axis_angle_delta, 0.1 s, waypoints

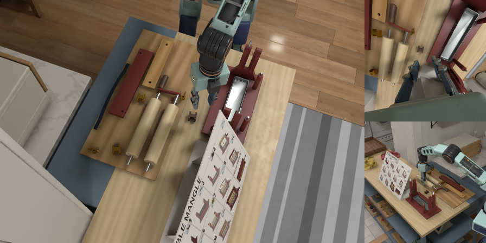R 653 -58 150, 3 0 -100, -38 93 -1, 40. Base. Camera 1169 -136 1108, -42 2 -91, -8 100 5

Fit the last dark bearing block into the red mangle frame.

position: -0.3 -0.5 -1.3; rotation: 0.00 0.15 -0.99 5.2
base: -0.1 -0.1 0.0
